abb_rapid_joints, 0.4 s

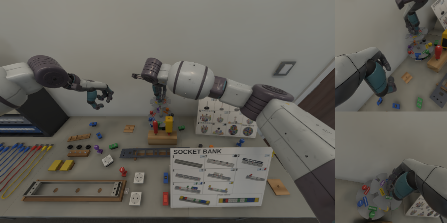R joints 101 20 -79 95 -136 98 -92, 788 47 1039, -1 0 -100, 94 -34 -1, 12, tips 21 41 153, 34 74 154, 8 74 154. L joints 109 76 -85 118 75 -58 26, 664 334 1085, 1 0 -100, -93 36 -1, 11, tips 24 -36 133, 26 -80 135, 9 -54 93. Torso joints 486. Base. Head 0 42. Camera 195 0 1458, 74 0 -67, 0 -100 0
T_ROB_R: MoveAbsJ [101.2,20.1,-79.4,94.6,-136.5,97.8,-92.5], vmax, fine, tool0;
T_ROB_R: g_MoveTo 12.3;
T_ROB_R: Set_thumb [21.3,41.2,153.0];
T_ROB_R: Set_index [33.5,74.0,154.4];
T_ROB_R: Set_middle [8.4,73.7,154.0];
T_ROB_L: MoveAbsJ [109.1,75.6,-84.8,117.9,75.2,-57.7,25.6], vmax, fine, tool0;
T_ROB_L: g_MoveTo 11.0;
T_ROB_L: Set_thumb [23.8,-35.9,133.4];
T_ROB_L: Set_index [26.1,-80.3,134.8];
T_ROB_L: Set_middle [8.7,-54.3,93.0];
Set_torso [486.4];
Set_base [0.0,0.0,0.0];
Set_head [0.0,42.1];

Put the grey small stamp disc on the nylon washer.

T_ROB_R: MoveAbsJ [100.1,20.1,-80.1,94.9,-138.4,96.9,-91.5], vmax, fine, tool0;
T_ROB_R: g_MoveTo 0.0;
T_ROB_R: Set_thumb [22.3,50.7,150.5];
T_ROB_R: Set_index [32.6,68.5,152.9];
T_ROB_R: Set_middle [8.4,68.7,152.0];
T_ROB_L: g_MoveTo 10.6;
T_ROB_L: Set_thumb [23.9,-36.6,133.4];
T_ROB_L: Set_index [25.8,-80.1,134.7];
T_ROB_L: Set_middle [8.8,-54.4,92.4];
Set_base [0.0,0.1,0.0];
